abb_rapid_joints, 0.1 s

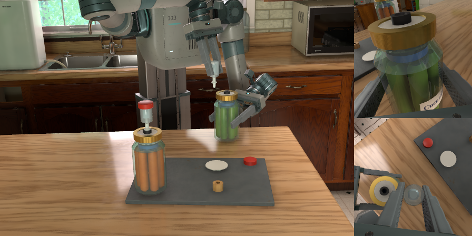R joints 108 33 -89 133 -94 87 88, 497 -88 1174, 36 8 -93, 22 -98 1, 31. L joints 5 6 -14 125 -118 76 -41, 480 -46 986, 27 -91 -30, -96 -28 0, 89. Torso joints 790. Base. Camera 1697 -822 1514, -85 42 -34, 45 89 -4
T_ROB_R: MoveAbsJ [107.7,32.9,-89.0,133.3,-93.6,87.1,88.5], vmax, fine, tool0;
T_ROB_R: g_MoveTo 30.9;
T_ROB_L: MoveAbsJ [4.9,6.3,-13.9,125.4,-117.5,75.7,-41.3], vmax, fine, tool0;
T_ROB_L: g_MoveTo 89.3;
Set_torso [790.0];
Set_base [0.0,0.0,0.0];

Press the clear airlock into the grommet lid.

T_ROB_R: MoveAbsJ [107.6,32.3,-88.7,133.5,-93.0,87.2,89.3], vmax, fine, tool0;
T_ROB_R: g_MoveTo 21.3;
T_ROB_L: MoveAbsJ [5.1,6.4,-14.0,125.5,-117.8,76.0,-40.9], vmax, fine, tool0;
T_ROB_L: g_MoveTo 78.6;
Set_base [0.0,0.1,0.0];
